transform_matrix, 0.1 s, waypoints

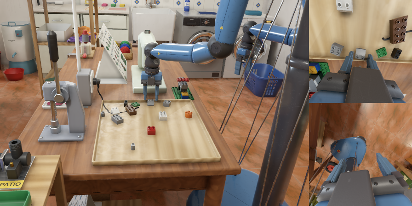R 253 -222 882, 0 0 -100, 0 -100 0, 94. L 424 289 806, 0 0 -100, 71 71 0, 43. Base. Camera -458 1115 1353, 65 -63 -43, -68 -73 4
right matrix: 1.000 0.000 0.000 0.253 0.000 -1.000 0.000 -0.222 0.000 0.000 -1.000 0.882; gripper: 0.094
left matrix: -0.707 0.707 -0.001 0.424 0.707 0.707 0.002 0.289 0.002 0.000 -1.000 0.806; gripper: 0.043
base: 0.000 0.000 0.000

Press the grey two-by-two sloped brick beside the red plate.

right matrix: 1.000 0.000 0.000 0.253 0.000 -1.000 0.000 -0.222 0.000 0.000 -1.000 0.881
left matrix: -0.704 0.711 0.003 0.424 0.711 0.704 0.003 0.289 0.000 0.005 -1.000 0.787
